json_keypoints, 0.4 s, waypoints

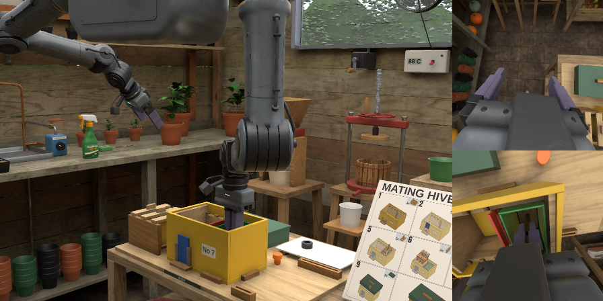R 254 -28 913, 0 1 -100, -10 -100 -1, 10. L 465 506 1148, 66 2 -75, -17 -97 -18, 94. Base. Camera -721 -776 1338, 77 61 -17, 62 -78 1
{"right": {"points": [254.5, -28.8, 1032.7, 255.5, -13.0, 912.8, 252.5, -43.2, 912.6]}, "left": {"points": [386.0, 502.6, 1237.9, 455.2, 450.3, 1137.3, 474.5, 560.8, 1157.7]}, "base": [0.0, 0.0, 0.000]}

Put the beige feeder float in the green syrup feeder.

{"right": {"points": [254.1, -29.1, 1031.9, 254.6, -18.2, 911.9, 252.6, -38.5, 911.8]}, "left": {"points": [353.9, 483.1, 1180.2, 427.7, 459.2, 1072.4, 429.5, 566.8, 1110.0]}}
